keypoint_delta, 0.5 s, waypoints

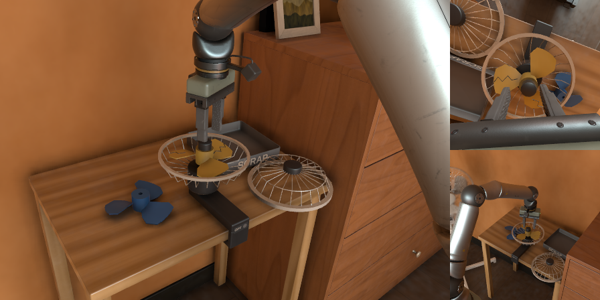R -11 353 706, 0 100 0, -48 0 -88, 48. Camera 521, 3 49 87, 100 -6 0

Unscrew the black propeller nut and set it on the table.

R491526498509499494490499506
